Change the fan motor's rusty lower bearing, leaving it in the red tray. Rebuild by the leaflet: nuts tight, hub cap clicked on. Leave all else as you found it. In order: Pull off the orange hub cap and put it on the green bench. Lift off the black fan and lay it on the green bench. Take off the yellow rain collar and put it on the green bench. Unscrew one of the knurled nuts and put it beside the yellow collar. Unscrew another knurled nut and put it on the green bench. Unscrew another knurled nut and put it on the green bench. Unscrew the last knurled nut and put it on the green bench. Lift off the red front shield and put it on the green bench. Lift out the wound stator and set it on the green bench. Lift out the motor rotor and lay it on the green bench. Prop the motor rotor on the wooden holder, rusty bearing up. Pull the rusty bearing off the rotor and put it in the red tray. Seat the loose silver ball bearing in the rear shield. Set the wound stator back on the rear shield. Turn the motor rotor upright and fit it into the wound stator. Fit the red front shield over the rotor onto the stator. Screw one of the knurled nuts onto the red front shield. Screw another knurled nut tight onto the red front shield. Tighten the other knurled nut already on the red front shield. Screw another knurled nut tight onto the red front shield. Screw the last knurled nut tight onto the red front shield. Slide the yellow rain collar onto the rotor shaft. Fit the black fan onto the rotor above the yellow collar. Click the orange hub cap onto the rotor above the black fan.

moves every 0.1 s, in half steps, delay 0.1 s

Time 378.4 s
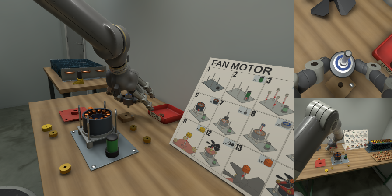C519 R483557410512581558599497484036t500468675i530594676m500527677r470596676e393450351

R493510456
R493510454502500500500
R494508468e494506472
R497504486
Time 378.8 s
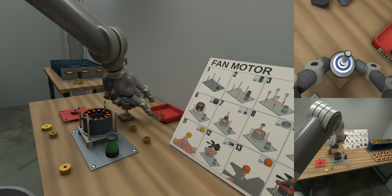C519 R482560401512580559599497484036t500468675i530594676m500527677r470596676e392452345

hold
hold
hold
R498500498
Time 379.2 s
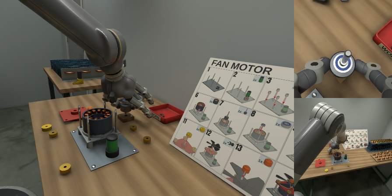C519 R482560401512580559599497484036t500468675i530594676m500527677r470596676e392452345

R498504500
R500506500
R500508498
R500508498
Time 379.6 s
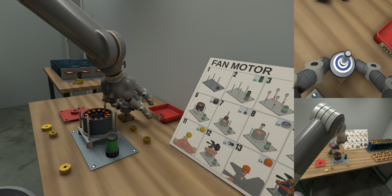C519 R482562401512580559599497484036t500468675i530594676m500527677r470596676e392453344

R500508500
R500508500
R500508500
R498506500
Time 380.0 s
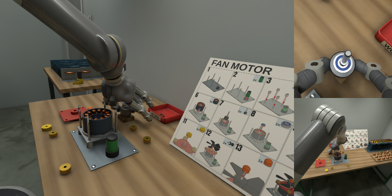C519 R482564401512580559599497484036t500468675i530594676m500527677r470596676e393454344

R498506500
R500506498
R500504498
R500498500
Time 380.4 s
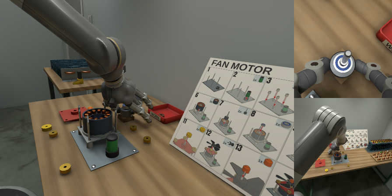C519 R482565401512580559599497484036t500468675i530594676m500527677r470596676e394454344

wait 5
R500500500t500532487m500454476r500499501
Rt500514496m500479493r500499500
Rt500499500m500500501r500500499
Rt500498500m500501500r500501500
Rt500497500m500502500
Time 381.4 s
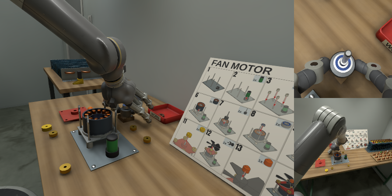C519 R482565401512580559599497484040t500466675i530594676m500529678r470595676e394454344

Rt500497500m500503500
Rt500492500i500512494m500510500r500511494
Rt500492500i500517491m500510500r500516490
Rt500495501i500521488m500507500r500516490
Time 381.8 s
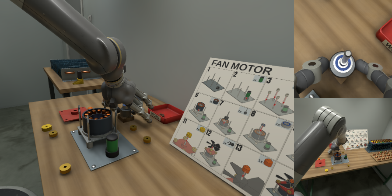C519 R482565401512580559599497484050t500461675i530599674m500535678r470601673e394454344

Ri500515490r500516489
Ri500512491r500512491
Ri500509493r500510492
Rr500506495
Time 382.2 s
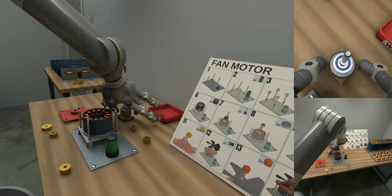C519 R482565401512580559599497484058t500458676i530620660m500539678r470621660e394454344

Ri500504497r500504497
hold
R498498500i500501499
R498478500
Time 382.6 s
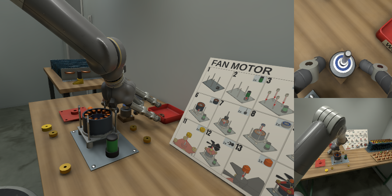C519 R482565401512580559599497484058t500458676i530624657m500539678r470625657e393454344

R500450500
R500438500
R500442500
R500462500500500500500
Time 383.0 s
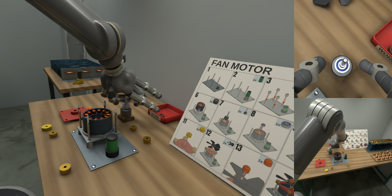C519 R482553401512580559599497484058t500458676i530624657m500539678r470625657e389448346

hold
hold
hold
hold
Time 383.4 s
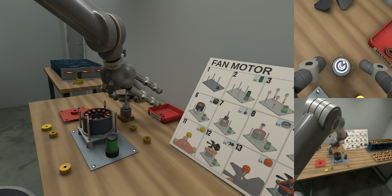C519 R482552401512580559599497484058t500458676i530624657m500539678r470625657e388448346

Rt500495502m500505502
Rt500480505m500520504
Rt500465504m500538503
Rt500456499m500544499
Rt500467496m500533496
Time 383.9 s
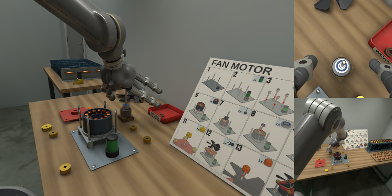C519 R482552401512580559599497484123t500428681i530624657m500574682r470625657e388448346

Rt500480495
Rt500491497
hold
R500498500t500500499m500498500
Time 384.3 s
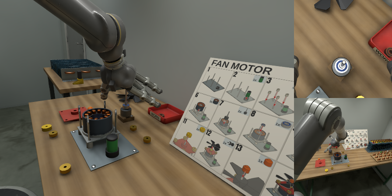C519 R482552401512580559599497484152t500408677i530624657m500590678r470625657e388448346

R500480502500498500500t500510500m500489500
R500458502498492500500t500511499
R502460504492472499500t500510499m500490499
R504476504486448499500t500508499m500490499
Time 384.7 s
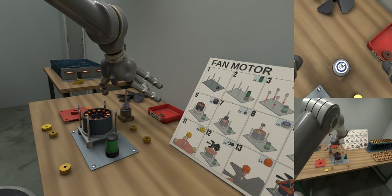C519 R482545401507582557600496494137t500419676i530624657m500579679r470625657e388447348

R506488504482434499500t500507499m500489499
R504488504482430495500t500507500m500488500
R502488506482432493500t500507500m500488500
R502490506483432491500t500507500m500487500
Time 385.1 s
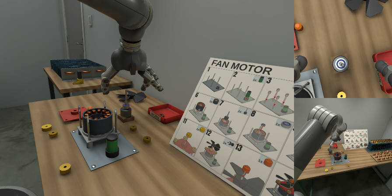C519 R482542401484589543590495544115t500427676i530624657m500565678r470625657e399456355

R502492506485430489500t500508500m500488500
R500492506485430487500t500508499m500488500
R498490506487432485500t500509499m500488497
R498490506491432485500t500509500m500488493
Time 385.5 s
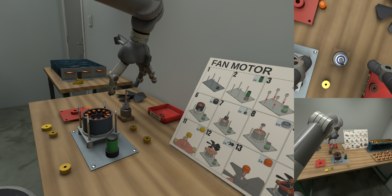C519 R482540402476594522554494584091t500435676i530624657m500550677r470625657e404460364

R500490504493432482500t500509500m500488488
R498492504495432482500t500510500m500487485
R496494504497432482500t500510500m500489489e486482501
R498500504499432482500t500510498m500490494
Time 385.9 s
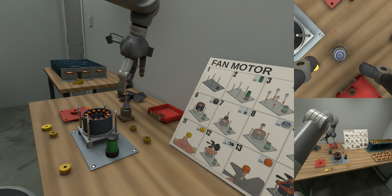C519 R482538403482598507503493600064t500446676i530624657m500533662r470625657e402457367

R500506502503434482500t500512491m500491498
R498510502505434482500t500512487m500494500
R498512500507436484500t500512484m500495500
R498510498509442487500t500511489m500495500
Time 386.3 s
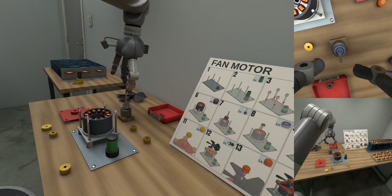C519 R482540403493600504452493588041t500461664i530624657m500525660r470625657e398453363

R500508498507464491500t500509494
R500502500502488496500t500507498
Rt500506500
Rt500505501m500499500
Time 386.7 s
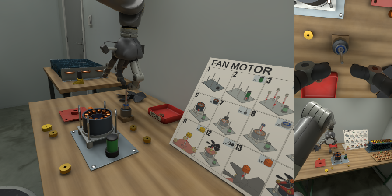C519 R482541403496600505438493578028t500470657i530624657m500521660r470625657e396452361

Rt500506501
hold
Rt500501499m500498499
Rt500505497i500496504m500490495r500497502
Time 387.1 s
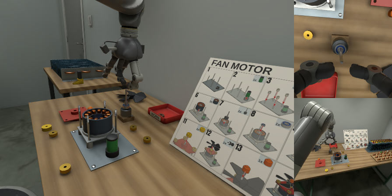C519 R482541403496600505438493579022t500475658i530624657m500520660r470625657e396452361

Rt500500499i500501500m500499499r500499500
Rt500502500m500502501r500501499
hold
Rt500500501
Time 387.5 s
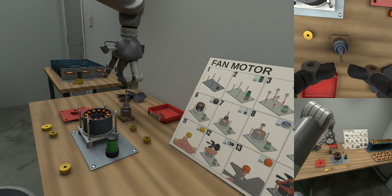C519 R482541403496600505439493579019t500477657i530624658m500519659r470625656e396452361

Rt500500501
R500508500
R498528500
R496546500
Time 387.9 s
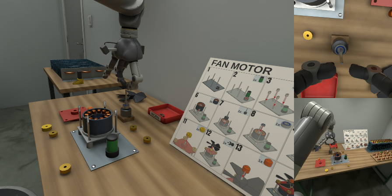C519 R482544403496600505439493579020t500477658i530624658m500520660r470625657e397452361

R498556500e513518485
R498556500502500500500e515520487
R500550500e514518493
R500540500
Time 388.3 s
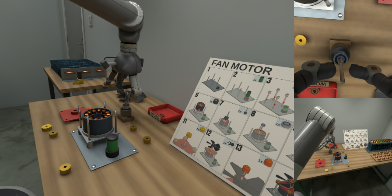C519 R481556403495600506439492579020t500477658i530624658m500520660r470625657e400457358

R500518500
hold
hold
R500500500t500503500m500498500
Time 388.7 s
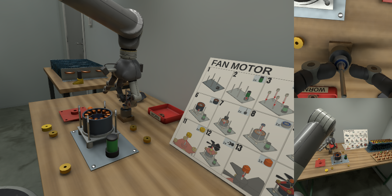C519 R481559403496600506439492579020t500477658i530623658m500520660r470625657e400457358

Rt500505500m500496500
Rt500505500m500495500
Rt500504500m500495500
Rt500504500m500495500
